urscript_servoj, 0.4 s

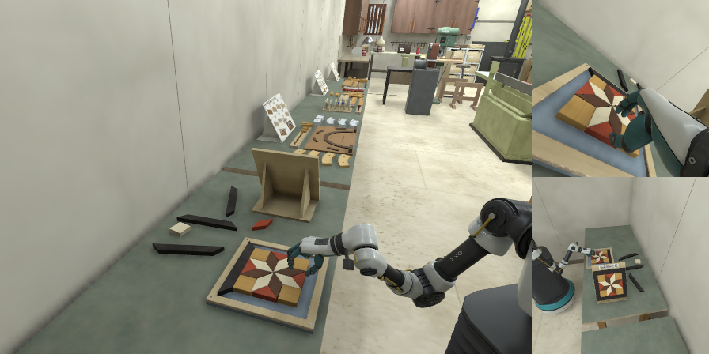R joints 23 16 119 -14 -83 30, 537 -370 67, 30 -19 -93, 80 -49 36, 39, tips 15 20 124, 23 74 125, 6 74 125, -10 41 66, -21 39 60. Torso joints 224. Base. Camera 812 349 745, -20 -88 -43, -98 21 1
servoj([0.3954, 0.2752, 2.0744, -0.2448, -1.4472, 0.5202])
rq_move(153)
set_thumb([0.015, 0.020, 0.124])
set_index([0.023, 0.074, 0.125])
set_middle([0.006, 0.074, 0.125])
set_ring([-0.010, 0.041, 0.066])
set_little([-0.021, 0.039, 0.060])
set_torso([0.224])
set_base([0.000, 0.000, 0.0000])

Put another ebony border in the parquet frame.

servoj([0.4898, 0.4183, 2.0279, -0.2382, -1.6738, 0.6907])
set_thumb([0.015, 0.021, 0.124])
set_ring([-0.010, 0.040, 0.065])
set_base([0.000, 0.000, 0.0001])
